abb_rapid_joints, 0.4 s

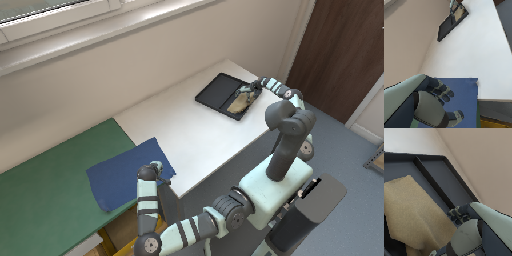R joints 112 49 25 50 8 -38 -70, 612 -500 813, 1 0 -100, 96 29 1, 81, tips 13 -9 104, 18 87 105, 3 87 105, -10 87 102. L joints 153 76 40 120 55 -18 -86, 431 288 910, 1 0 -100, -71 71 0, 28, tips 13 -19 104, 18 -59 106, 3 -60 106, -11 -60 102. Torso joints 614. Base. Camera -92 504 1875, 51 -41 -76, -63 -78 -1
T_ROB_R: MoveAbsJ [111.6,49.4,24.5,49.8,8.3,-38.2,-70.2], vmax, fine, tool0;
T_ROB_R: g_MoveTo 80.6;
T_ROB_R: Set_thumb [12.7,-8.7,103.6];
T_ROB_R: Set_index [17.7,87.1,104.8];
T_ROB_R: Set_middle [3.4,86.8,105.2];
T_ROB_R: Set_ring [-10.5,86.9,102.3];
T_ROB_L: MoveAbsJ [152.6,76.0,40.4,119.8,55.3,-17.6,-86.1], vmax, fine, tool0;
T_ROB_L: g_MoveTo 27.9;
T_ROB_L: Set_thumb [12.7,-19.1,104.3];
T_ROB_L: Set_index [17.7,-59.3,105.6];
T_ROB_L: Set_middle [3.3,-59.9,105.6];
T_ROB_L: Set_ring [-10.8,-60.3,102.2];
Set_torso [614.4];
Set_base [0.0,0.0,0.0];

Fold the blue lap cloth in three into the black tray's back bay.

T_ROB_R: MoveAbsJ [118.3,48.9,21.6,51.4,11.4,-40.5,-70.3], vmax, fine, tool0;
T_ROB_R: Set_thumb [12.5,-8.2,103.8];
T_ROB_R: Set_index [17.6,86.8,104.6];
T_ROB_R: Set_middle [3.4,85.4,105.2];
T_ROB_R: Set_ring [-10.4,87.3,102.2];
T_ROB_L: g_MoveTo 27.7;
T_ROB_L: Set_thumb [12.9,-19.5,104.8];
T_ROB_L: Set_index [17.7,-59.2,105.6];
T_ROB_L: Set_middle [3.3,-59.8,105.6];
T_ROB_L: Set_ring [-10.8,-60.9,102.2];
Set_base [0.0,-0.1,0.0];
